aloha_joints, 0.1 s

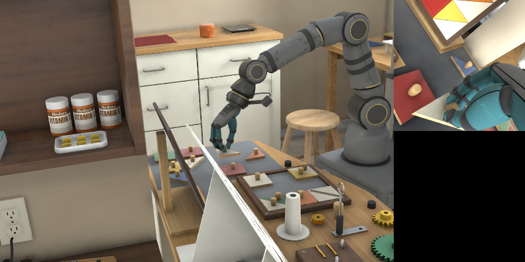R joints 18 9 11 102 9 32 -17, 538 -34 58, 0 0 -100, 100 6 0, 6, tips 13 31 104, 20 49 106, 6 49 106. Torso joints 356. Base. Camera 1101 1042 568, -38 -85 -35, -90 43 -7
[0.313, 0.164, 0.190, 1.787, 0.155, 0.563, -0.300, 0.07, 0.013, 0.031, 0.104, 0.020, 0.049, 0.106, 0.006, 0.049, 0.106, 0.356, 0.000, 0.000, 0.000]

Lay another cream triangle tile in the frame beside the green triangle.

[0.156, 0.159, 0.208, 1.764, -0.018, 0.577, -0.030, 0.00, 0.014, 0.037, 0.103, 0.020, 0.046, 0.105, 0.005, 0.045, 0.104, 0.356, 0.000, 0.000, 0.000]
